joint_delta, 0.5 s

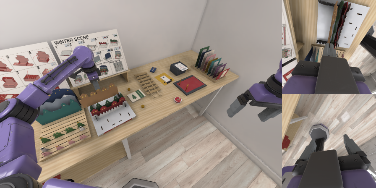R joints 170 65 30 118 -22 -114 75, 401 -321 360, 0 0 -100, 0 -100 0, 94. L joints 78 53 112 79 -55 -126 18, 577 357 222, -1 0 -100, -76 -65 1, 2. Torso joints 787. Base. Camera 129 12 702, 67 11 -74, 16 -99 0

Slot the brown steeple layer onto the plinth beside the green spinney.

R500501499500500500499500 L475463505487457534498498 B500500500
